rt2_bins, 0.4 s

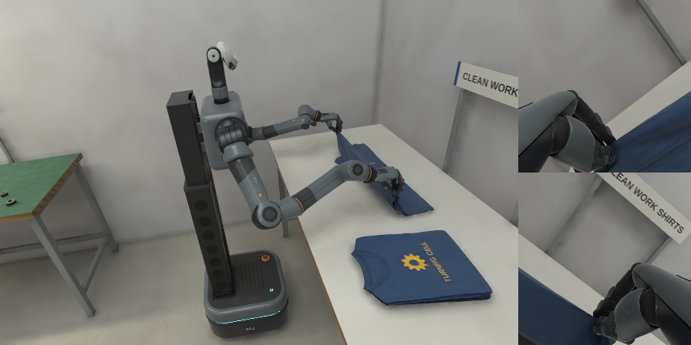R 662 -295 938, 47 2 -88, 88 2 47, 0, tips 16 37 125, 24 52 125, 6 53 125, -13 48 121. L 648 305 940, 47 1 -88, -88 -1 -47, 0, tips 16 -36 124, 24 -52 125, 6 -53 126, -13 -48 121. Base. Camera 94 -1243 1655, 5 86 -51, 99 -12 -11

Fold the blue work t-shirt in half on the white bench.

0 107 127 106 128 123 129 253 128 128 128 128 128 128 128 128 128 128 128 128 107 128 106 128 122 128 255 128 128 128 128 128 128 128 128 128 128 128 128 128 128 128
